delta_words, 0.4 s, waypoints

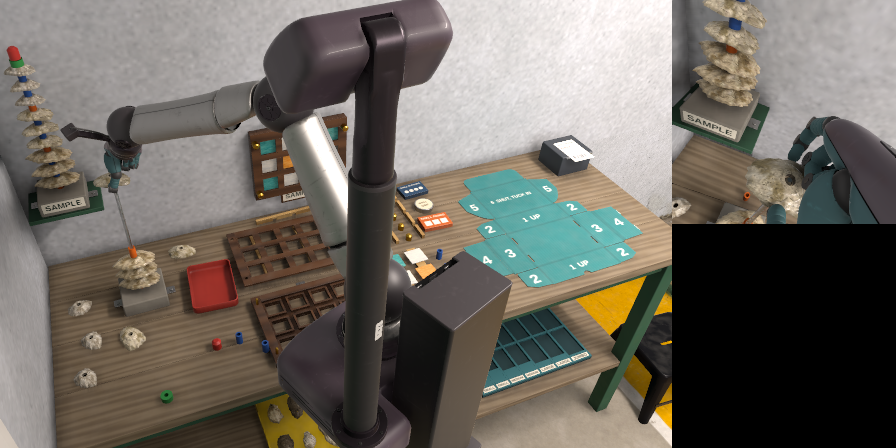R -489 787 1084, -26 96 -7, -28 0 96, 29, tips 17 18 107, 17 78 108, 6 45 63, -10 43 56, -22 42 51. Base. Camera 1152, 0 64 77, 100 -1 0

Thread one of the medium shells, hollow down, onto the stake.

R down 130 close 15t500511497i502486495m500500500r500500500l500500500
